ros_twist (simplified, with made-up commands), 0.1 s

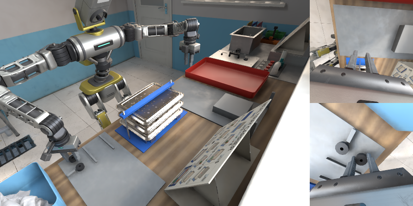R 367 -421 828, 0 0 -100, -69 -73 -1, 32. L 448 323 1024, 0 0 -100, 99 -14 0, 24. Base. Camera 962 -453 1448, -58 54 -61, 72 69 -7

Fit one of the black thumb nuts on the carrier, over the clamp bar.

right_twist: {linear: {x: 0.005, y: 0.059, z: 0.124}, angular: {x: 0.00, y: -0.01, z: -0.08}}
right_gripper: {position: 0.022}
left_twist: {linear: {x: 0.000, y: 0.000, z: 0.000}, angular: {x: 0.00, y: 0.00, z: 0.00}}
left_gripper: {position: 0.024}
cmd_vel: {linear: {x: 0.000, y: 0.000}, angular: {z: 0.00}}
